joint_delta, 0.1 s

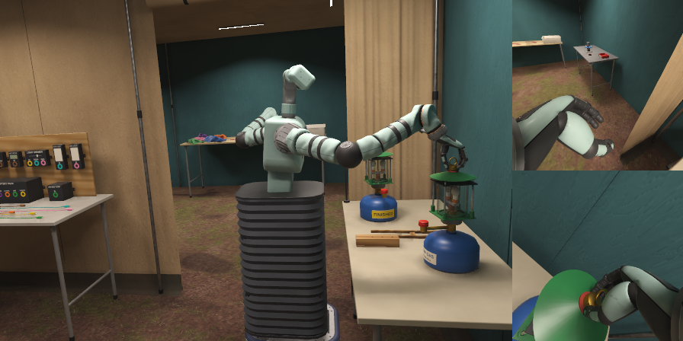R joints 62 61 -26 79 87 -99 55, 619 -373 359, -1 0 -100, 100 -9 -1, 19, tips 13 24 105, 18 56 105, 3 55 105. L joints -67 23 92 115 123 -86 74, -3 621 388, 65 -19 -74, -8 -98 19, 30, tips 13 -18 104, 18 -61 105, 3 -60 105. Torso joints 263. Base. Camera 198 -1804 638, -18 97 -18, 98 17 -7

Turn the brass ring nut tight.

R546475434510445346870485t501514496i499492497m500496498 L500500500500500500500501t500500500i500500500m500499500 B500500500
